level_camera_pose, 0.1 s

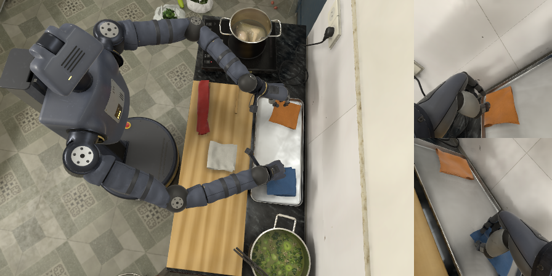R 287 1239 250, 0 100 0, 90 0 43, 9, tips 16 29 123, 16 64 124, 7 44 67, -10 40 60, -21 40 54. L 330 1135 516, 35 94 -3, -94 35 5, 7, tips 15 -31 124, 15 -62 126, 6 -44 74, -10 -40 66, -21 -39 60. Base. Camera 2007, 1 95 31, 100 -1 0
R572810312500600500590500543009t500500500i500500500m500500500r500500500l500500500 L583784379535594497406535505007t500500500i500500500m500500500r500500500l500500500 B500500500

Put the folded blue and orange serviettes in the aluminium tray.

R572810312500600500590500543011t500499500m500500502r500501501l500500501 Lt500499500i500499500
